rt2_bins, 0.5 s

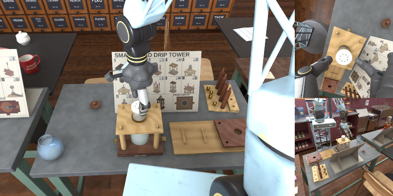R 449 258 252, -1 0 -100, 90 45 -1, 68, tips 0 -47 176, 30 124 157, 0 44 178, -30 124 158. Camera -33 167 765, 70 9 -71, 13 -99 1

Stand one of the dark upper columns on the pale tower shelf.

0 128 128 136 128 126 128 140 128 128 128 128 128 128 128 128 128 128 128 128
